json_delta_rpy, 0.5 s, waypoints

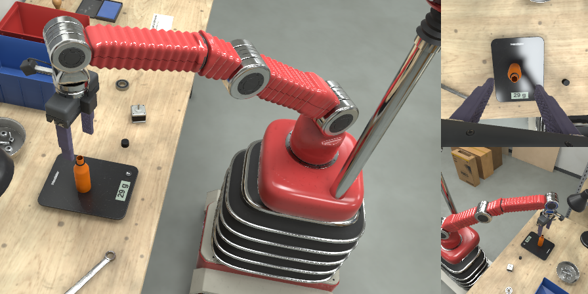R 641 362 202, 1 1 -100, -20 -98 -1, 75. Camera 357 1009 1039, -3 -65 -76, -98 -13 15

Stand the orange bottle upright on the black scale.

{"arm": {"position": {"x": -0.4, "y": -0.7, "z": 10.0}, "rotation": {"roll": -0.1, "pitch": 0.1, "yaw": 0.0}}}
